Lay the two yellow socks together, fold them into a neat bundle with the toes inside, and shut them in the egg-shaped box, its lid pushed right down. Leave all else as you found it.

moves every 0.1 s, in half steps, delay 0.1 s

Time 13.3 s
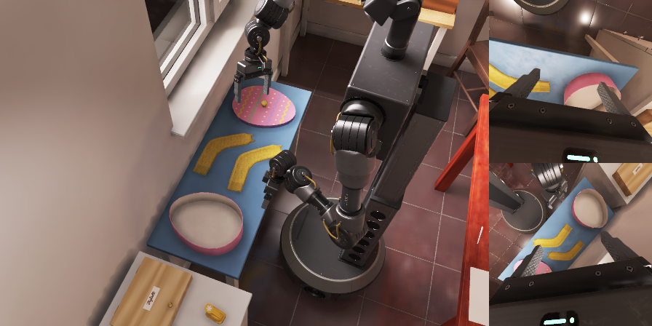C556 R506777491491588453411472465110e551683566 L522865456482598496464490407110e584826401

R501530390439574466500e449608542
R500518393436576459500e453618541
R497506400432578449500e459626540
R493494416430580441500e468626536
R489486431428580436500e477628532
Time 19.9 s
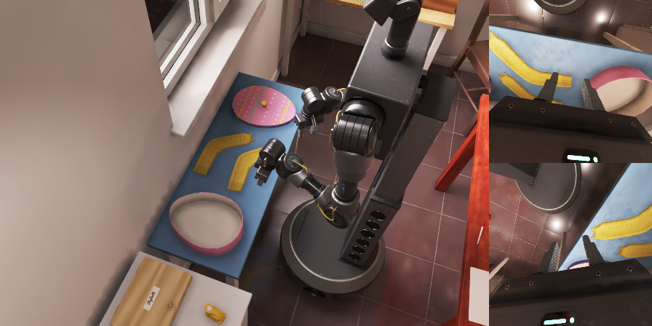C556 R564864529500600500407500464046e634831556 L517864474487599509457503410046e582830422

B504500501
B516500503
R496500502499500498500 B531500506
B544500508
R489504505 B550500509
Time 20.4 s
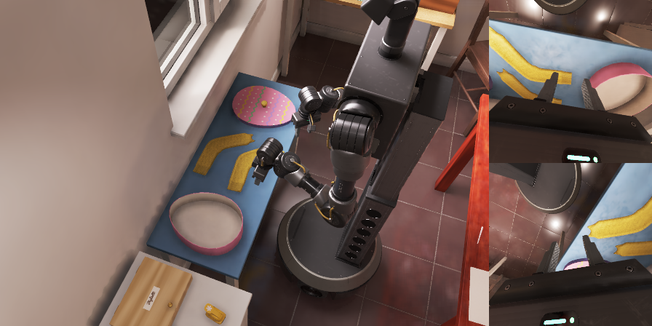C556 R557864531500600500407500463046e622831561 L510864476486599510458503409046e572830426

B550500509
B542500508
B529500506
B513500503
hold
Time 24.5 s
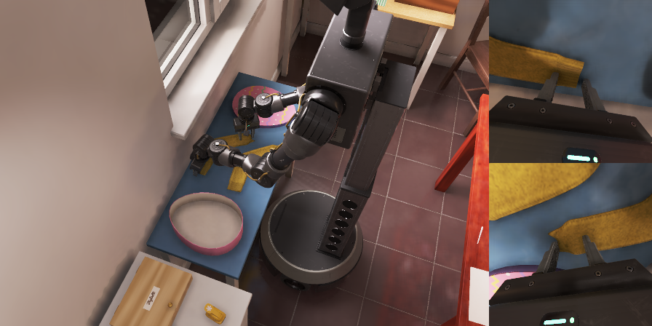C556 R502901553500600500402500478046e577829558 L448901508478597511459501409046e520825460

hold
hold
hold
hold
R496502500500500500490 L504502505498500501476
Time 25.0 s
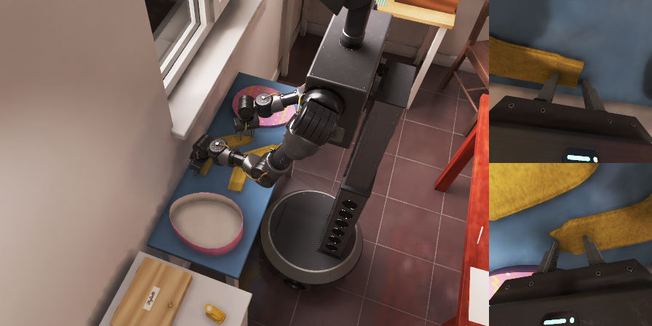C556 R502901553500600500402500478046e577829558 L447901508478597510459500409046e520825460

R488504498499498498490 L506504510498500501460
R483504496499498498490 L508504514498500501460
R483504496500500500490 L506504515500500500463
R483504496500500500490 L506504515
R485504495500500500490 L505504513
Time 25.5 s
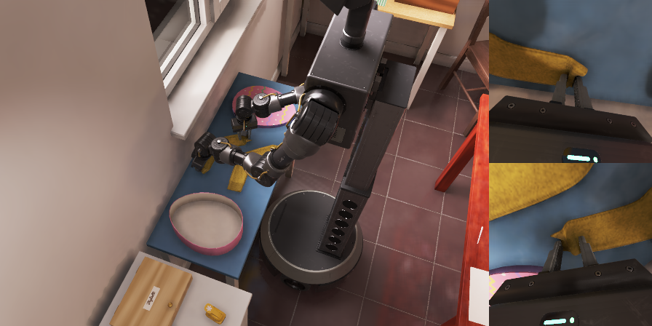C556 R499901552500600500402500478026e573828558 L449901511478597510459500409004e520825461

R490504497500500500490 L504504509
R496504500500500500490
R500504500499500498492
R500504500499500498494
hold
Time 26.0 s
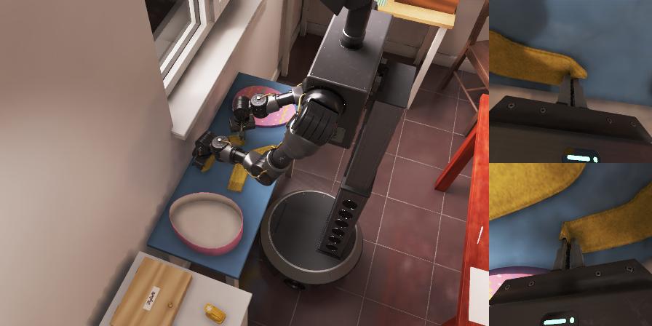C556 R497901552500600500402500478004e571827557 L449901513478597510459500409003e520824462

hold
R507484497 L510484498
R517462493 L519462493
R525440488 L531442485
R535432484500498500500 L539434480
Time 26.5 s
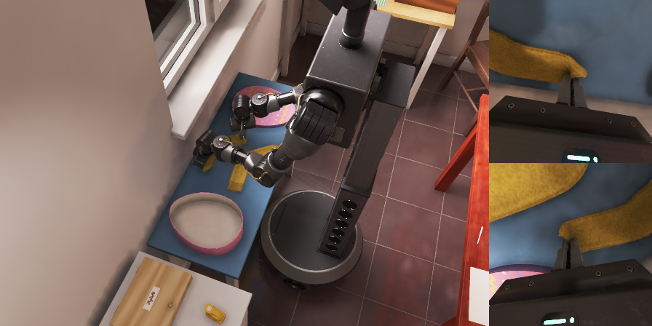C556 R499897551501600500402500478004e576829558 L452896512478597510459500409003e525827458

R548442479500496500500 L555442471500496500500
R558458477500494500500 L568458466500494500500
R567474473500492500500 L581476461498492501500
R571486472500492500500 L585486459500492500500
R572496471499492498500 L585496459499492498500
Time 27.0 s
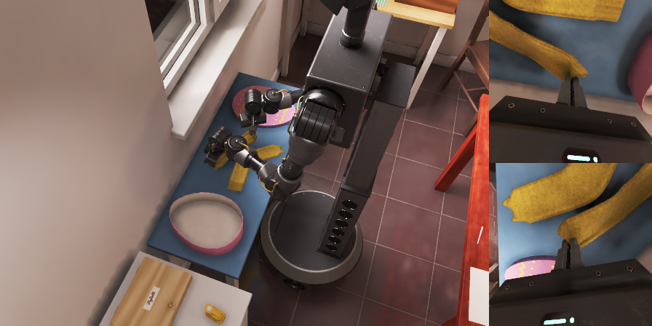C556 R512885545500600500404500474004e589831562 L468885504477597509463499407003e537830442

R568504471499492498500 L582506458499492498500
R556524469 L567524462500494500500
R546542471500496500500 L552542464500496500500
R533548474 L536548471
R525548477 L527548476
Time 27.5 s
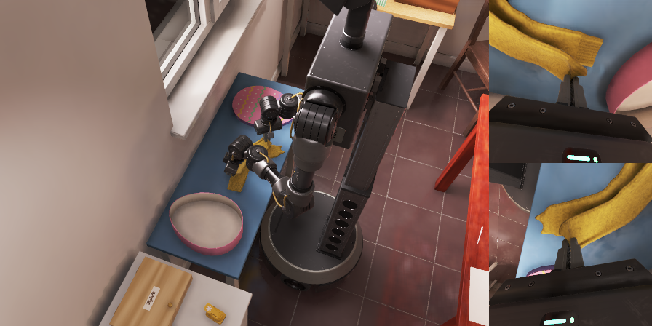C556 R526890538500600500405500469004e600831564 L485890494477597508467500405003e546830429

R517542483 L517544483
R514536486 L512536487
R508522493 L508522493
hold
hold
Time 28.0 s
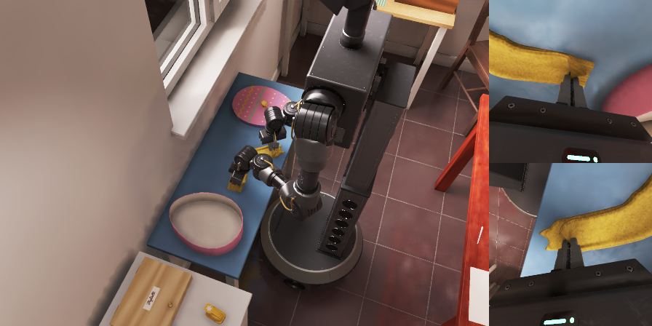C556 R530899534500600500405500469004e601831562 L488898491477597507467499405003e550830429

hold
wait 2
R505498502500500500518 L498500494500500500519
R510498504500500500534 L496498489500500500535
R515498505 L494498485
R515498505500500500521 L497498486500500500532
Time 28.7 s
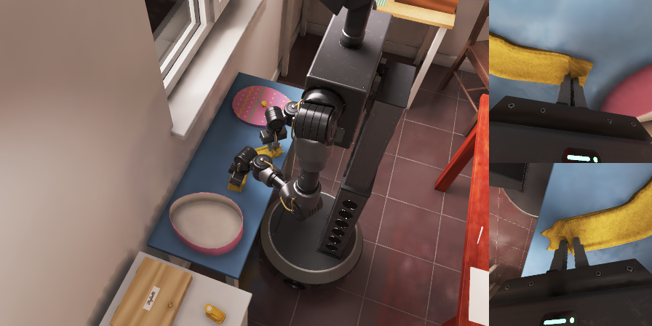C556 R531899535500600500405500469028e603831563 L488898489477597508467499406017e551830428

R513498506 L497498486
R512494504 L497494486
R512474502 L496474491
R511452500 L499452496
R511430500 L503430501
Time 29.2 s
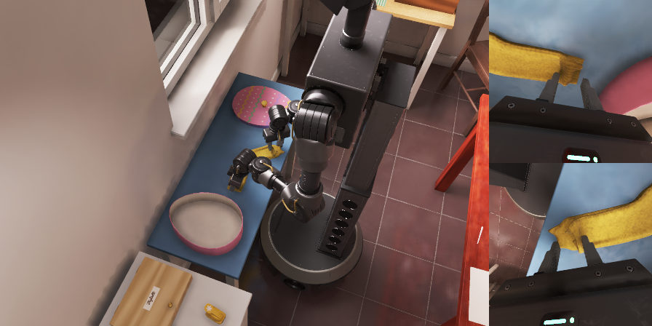C556 R535895536500600500405500469042e606831566 L487895486477597508467500406042e552830426

R509418505500504500500 L504418505499502498500
R503430525502510499500 L509432516499506496500
R495452547501518497504 L514454529498510494504
R485478575499526498500 L520480546497518493500
R479496592500534500506 L525498557496522491506
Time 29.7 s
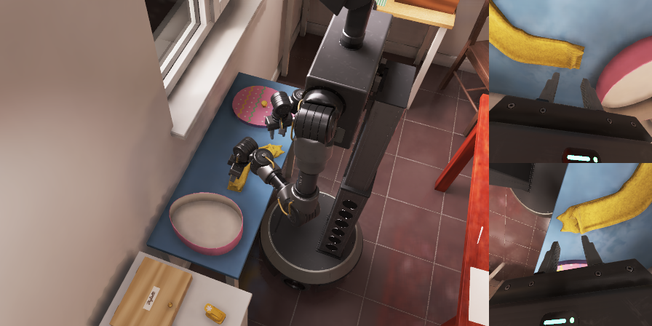C556 R535879542500600500403500477042e606830572 L489879490479598508463500407042e546830425

R476504602500538500500 L529508562494524490500
R476506607500538500500 L530508563494524490500
R476508607502538499500 L530508563494524490500
R474508607502538499505 L530510563496526489505
R474506607502538499500 L529510562494526490500
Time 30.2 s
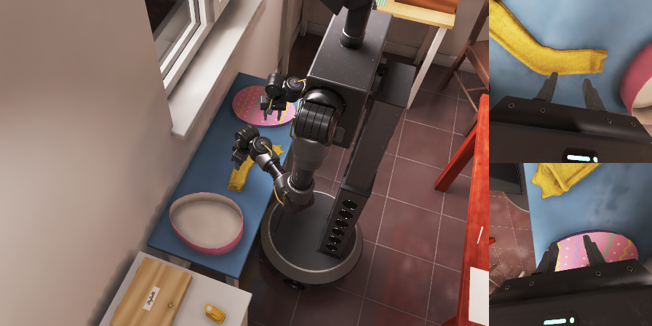C556 R529880570501600499401501513053e605831570 L497881508491599506442499419053e544831439

R474506607502538499500 L529510562494524491500
R474506607503538501500 L529508562493524492500
R476506600503536501503 L528508558493524492503
R480504584502530499500 L521506548493520494500
R482502563502522499500 L517504536496514495500
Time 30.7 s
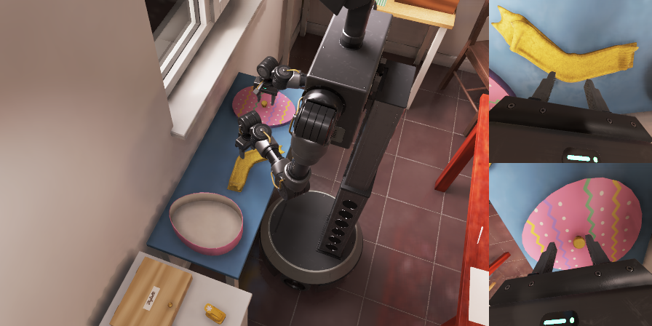C556 R523882594500600499409501541056e594831571 L503883521498600501427499431056e541830453

R491502536500512500500 L510502520499508496500
R497500519501506502500 L506500510
R499500507 L503500501
L502500499500500500500
R498500501502500499500
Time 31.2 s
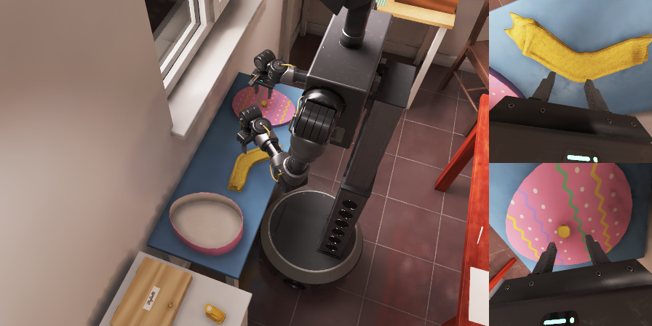C556 R522882601500600499412500548056e591831572 L505884525500600500424500435056e541830456

hold
hold
hold
L502526495500498500500
L503552492500494500500
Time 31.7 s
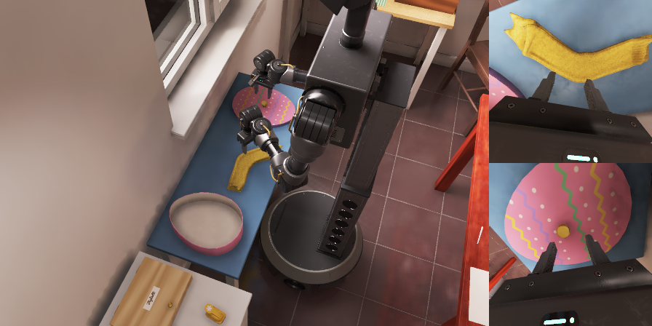C556 R522882601500600500412500548056e591830572 L505884525500600500424500435056e541830456

L505570491500494500500
L504570494500494500500
L503560497
L500544500501500502468
L498524501
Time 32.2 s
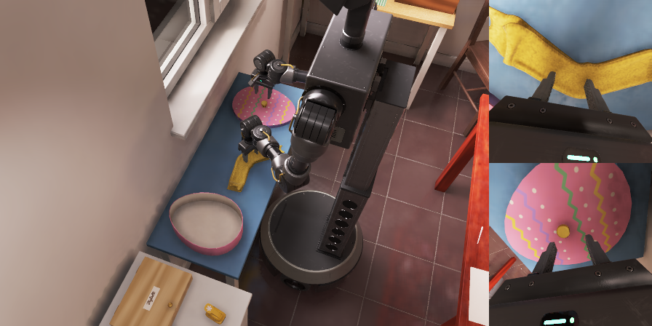C556 R521882601500600500412500548056e591830572 L506900523500600499427499432056e542830457

L498510501500500500490
R500500500 L498510501500500500490
L496510501500500500490
L496508501500500500490
L496508500500500500490
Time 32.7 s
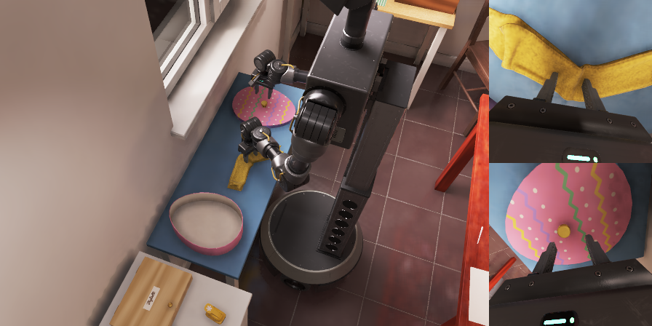C556 R522882601500600500412500548056e591830572 L506901524500600500426500432044e542830457

L497508499498500501490
L499508498498500501490
L499510498500500500490
L499510496500500500490
L499508496500500500490
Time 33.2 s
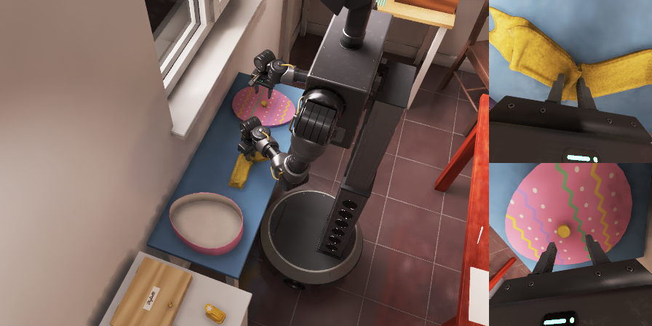C556 R522882601500600500412500548056e591830572 L506901525499600500426500432018e541830458

L500508496497500499491
L500510496497500499492
L501510497500500500495
L500508496500500500500
hold
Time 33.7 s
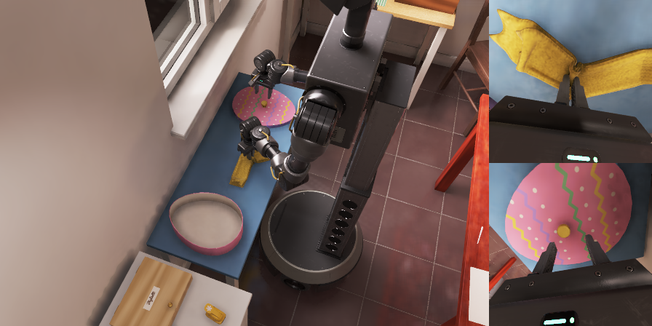C556 R522882601500600500412500548056e591830572 L505901525499600500426500432006e541830458

hold
hold
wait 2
L496486489
L491462478
L484440470501500502500
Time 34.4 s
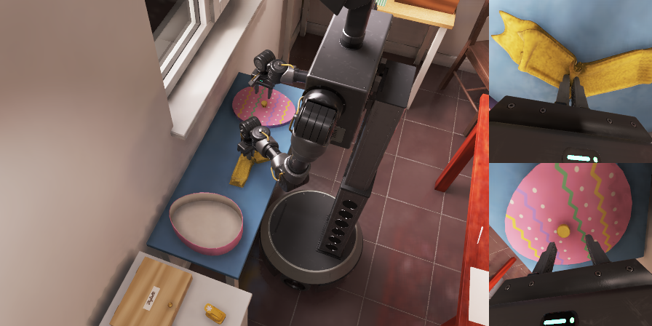C556 R522882601500600500412500548056e591831572 L505898523500600500426500432006e542830455

L478428461
L469426450504500505500
L462430442507500508500
L457436435510500509500
L455438432511500511500
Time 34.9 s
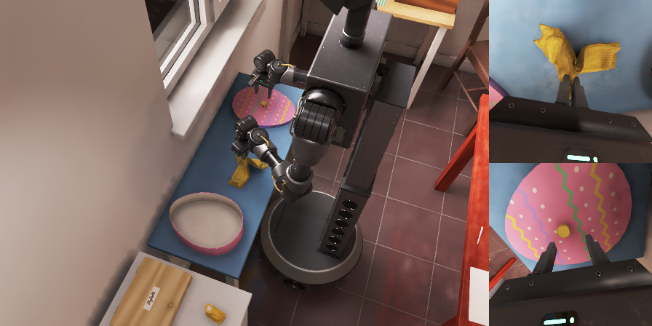C556 R522882601500600500412500548056e591830572 L497880510495600505427500432006e545831444

L456438434514500514500
L457440435516500517500
L460450443513500516500
L469466454507500512500
L481496473
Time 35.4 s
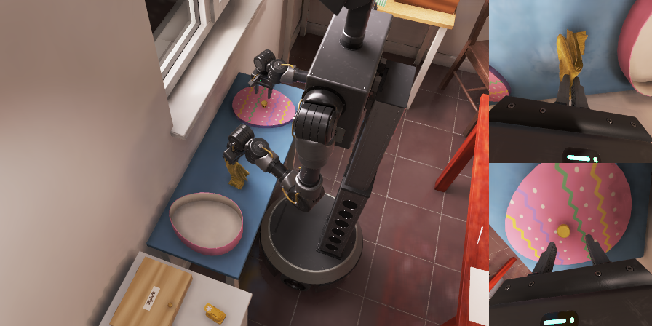C556 R522882601500600500412500548056e591830572 L487867496483597516427499432006e554831438

L492524490500500500500
L506546509496500495500
L517556526493500492500
L529556540490500491500
L535552550492500490500
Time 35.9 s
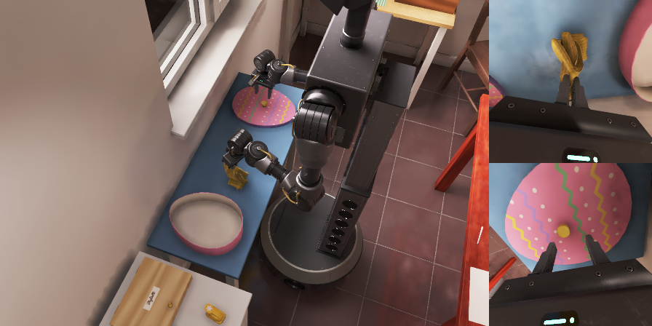C556 R522882601500600500412500548056e591830572 L490879500488599512427499432006e552831438

L540550557492502490500
L539548560492502490500
L542548561490500491500
L540548557491500493500
L537546554493500492500
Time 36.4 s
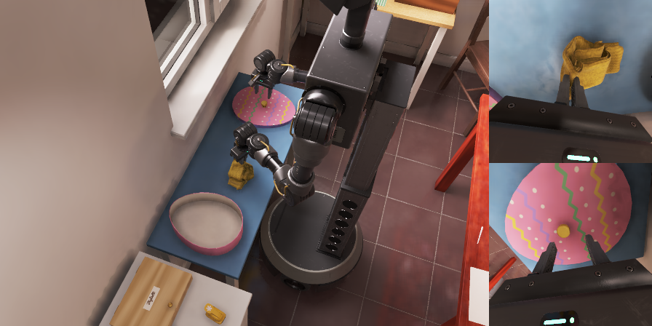C556 R522882601500600500412500548056e591830572 L499890513495600504427499432006e544831446

L533540549494500491500
L527532541495500493500
L523526530496500495500
L514516518
L505504507499500498518
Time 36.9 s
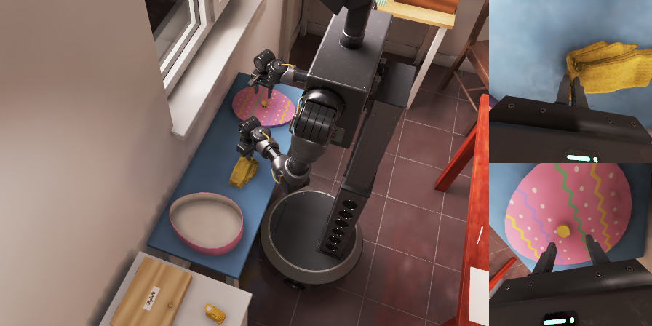C556 R522882601500600500412500548056e591830572 L505898523500600500427499432006e542830456

L503496503
L503494501500500500532
L503494501
L501492502500500500506
L500474500
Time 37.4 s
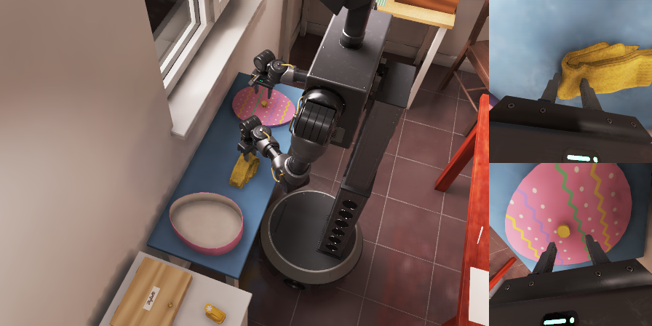C556 R522882601500600500412500548056e591830572 L506897523500600499427499432040e542830456

L497456499500500500504
L496442495500498500500
L494442491500494500506
L491458484500488500500
L488478477500480500507
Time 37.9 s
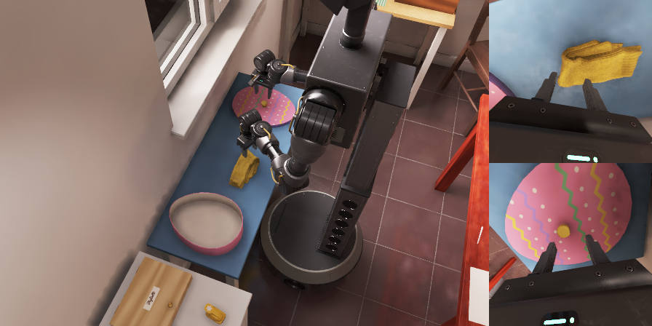C556 R522882601500600500412500548056e591830572 L504885521500600500430500429050e541830453

L485494469500472500500
L483502464500468500508
L481504463500466500500
L481504464500466500504
L486502471498470501500
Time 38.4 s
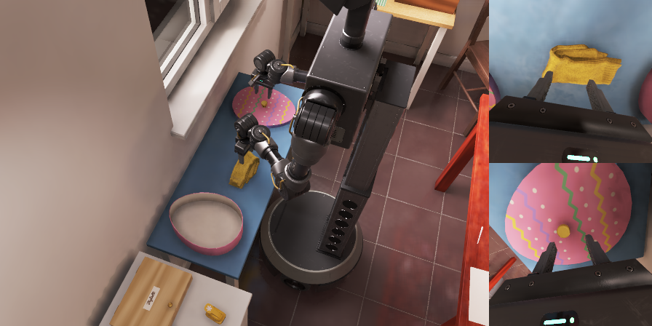C556 R522882601500600500412500548056e591830572 L500885512500600500454500411069e542831448

L488502477498478501500
L492502486500486500500
L495502493
L499500498500498500500
hold
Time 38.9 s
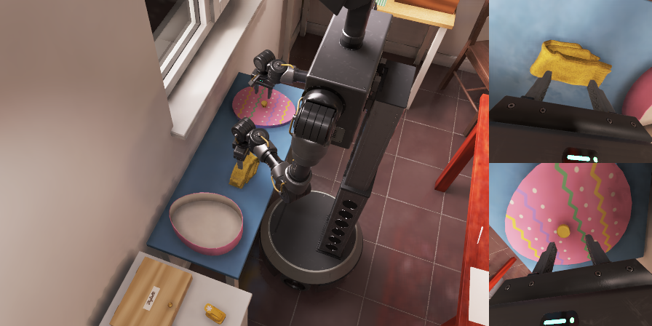C556 R522882601500600500412500548056e591830572 L498885510500600500462500408069e542831446

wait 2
L507522495
L512546491500498500500
L515562490
L512564493
L505556496
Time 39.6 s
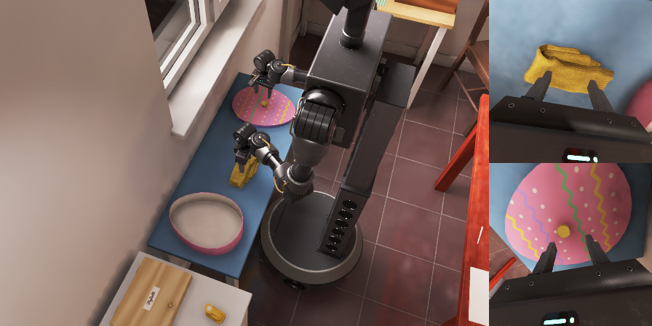C556 R522882601500600500412500548056e591830572 L501894508500600499463500407069e546831447

L502542499500500500471
L498522501
L498510501500500500490
L497512499500500500490
L497510497498500501490
